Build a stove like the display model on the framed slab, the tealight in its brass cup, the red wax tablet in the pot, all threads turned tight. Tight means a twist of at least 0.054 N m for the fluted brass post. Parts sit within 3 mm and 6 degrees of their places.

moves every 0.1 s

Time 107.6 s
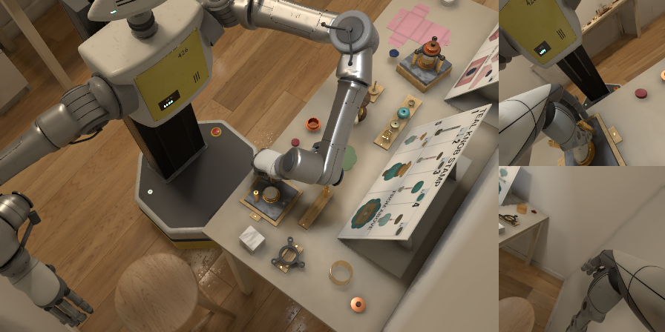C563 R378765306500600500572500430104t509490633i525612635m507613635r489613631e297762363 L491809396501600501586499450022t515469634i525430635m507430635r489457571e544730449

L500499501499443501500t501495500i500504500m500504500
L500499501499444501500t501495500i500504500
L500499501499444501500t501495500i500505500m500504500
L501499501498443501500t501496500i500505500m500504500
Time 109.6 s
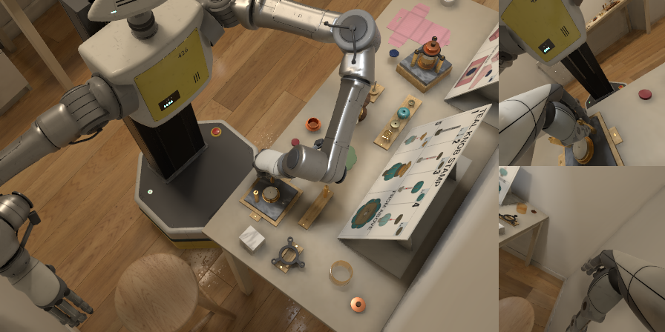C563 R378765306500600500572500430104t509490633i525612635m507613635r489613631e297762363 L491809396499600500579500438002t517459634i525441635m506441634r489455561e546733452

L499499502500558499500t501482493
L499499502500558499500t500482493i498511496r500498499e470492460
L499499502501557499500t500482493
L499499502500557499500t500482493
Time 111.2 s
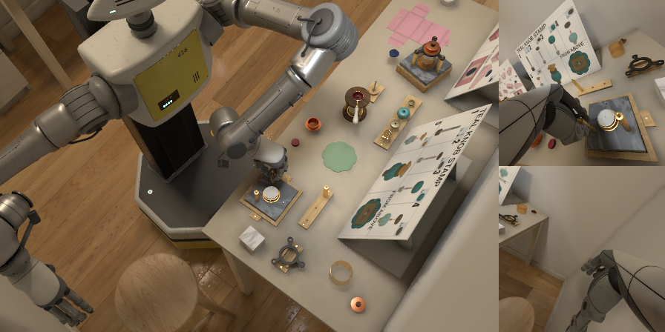C563 R378765306500600500572500430104t509490633i525612635m507613635r489613631e298762363 L491808396500600500402500521000t517457633i526438636m506449631r489453560e528711436

L502499500t502483493m500495502
Lt502483493
Lt501487495i498511496m500496502
L502499501t500496499i499504499m500499501
L502498501t500501500i500499500m501500500
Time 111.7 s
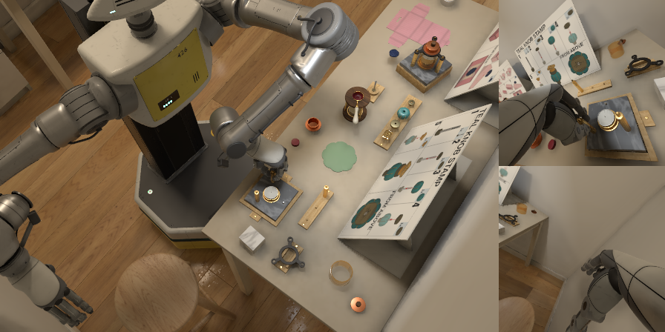C563 R378765306500600500572500430104t509490633i525612635m507613635r489613631e298762363 L491808396500600500402500521000t517458634i526437636m506449631r489453560e528711436

Lm500499500
Lt500500499i500499500
Lt500500499i499499500m500497501
Lt500501499i500497500m500495501
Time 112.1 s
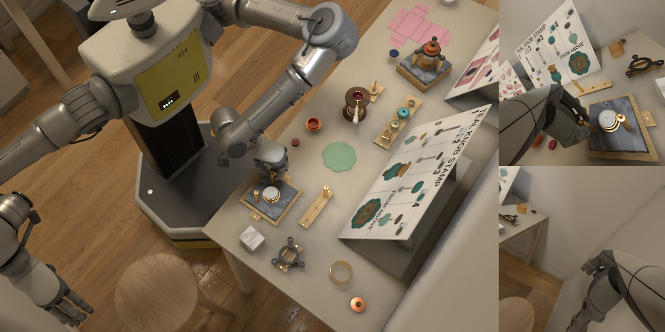C563 R378765306500600500572500430104t509490633i525612635m507613635r489613631e298762363 L491808396500600500402500521003t517461634i526435636m506448630r489453560e528711436

Lt499504500i500495500m501487503r500501503
L501499499t499506500i500496499m501483504r500503506
Lt499505501i500498500m502482505r500503507
L500499501t500502501i500500499m501492503r500502507
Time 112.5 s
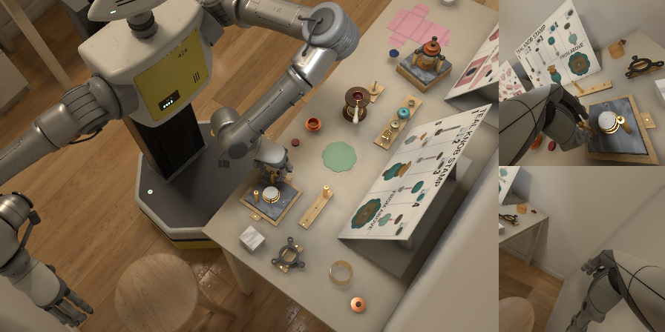C563 R378765306500600500572500430104t509490633i525612635m507613635r489613631e297762363 L491808396500600500402500521021t516467634i526431636m507429635r489456567e528711436

L500493502m500500501
L500485502t500502500i500498500m499501500r500500503
L503475501500499500500t499504500i500496501m500499500
L508470499500497500500i500496500r500500501
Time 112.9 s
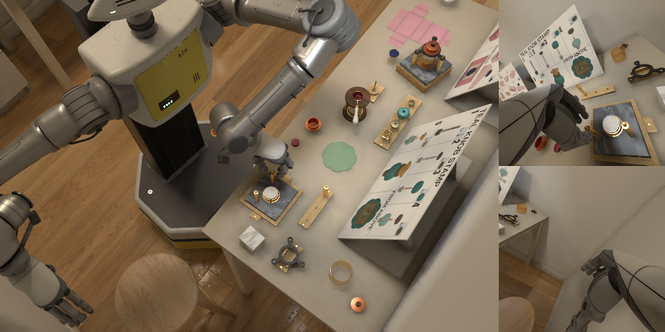C563 R378765306500600500572500430104t509490633i525612635m507613635r489613631e297762363 L492802396500600500402500520023t515469634i526430636m507430635r489457571e528707439

L519476495500491500500m500498500
L531487491500485500500
L539497489500482500500
L542503489500481500500
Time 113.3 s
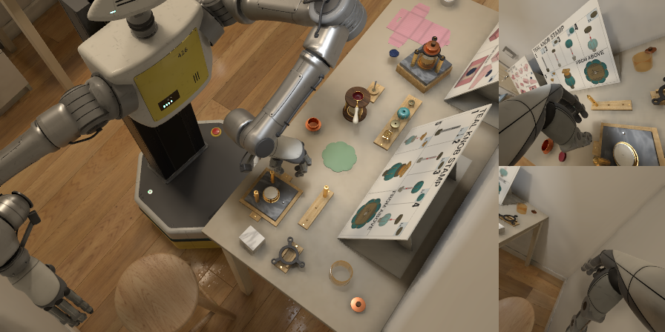C563 R378765306500600500572500430104t509490633i525612635m507613635r489613631e297762363 L505796391500600500400500498027t515471634i526428635m507428636r489457571e532705445

L542505489500481500500
L540505489500481500500e506511500
L538505489499482499500e503510497
L535504490499484499500
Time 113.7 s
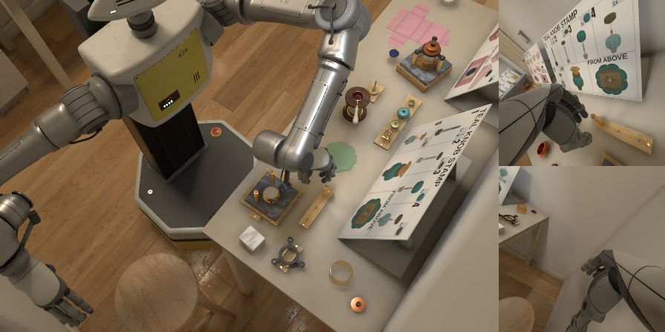C563 R378765306500600500572500430104t509490633i525612635m507613635r489613631e297762363 L522799386499600501404499471027t515471634i526427635m507428636r489457571e535710446

L526503494499488499500
L517501497499493499500
L507501500500497499500
L502500501
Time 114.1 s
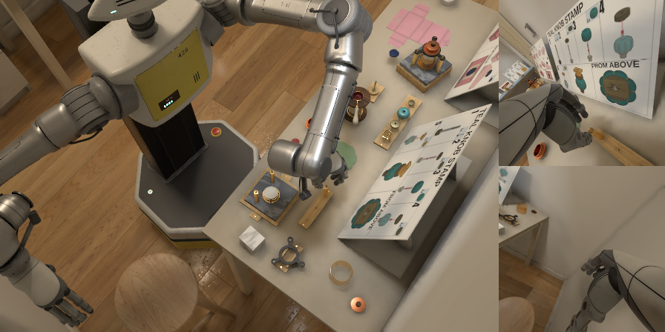C563 R378765306500600500572500430104t509490633i525612635m507613635r489613631e297762363 L528800384500600501408500462027t515471634i526427635m507428636r489457571e536713445

hold
L500499501
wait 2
L500502501
L500506501
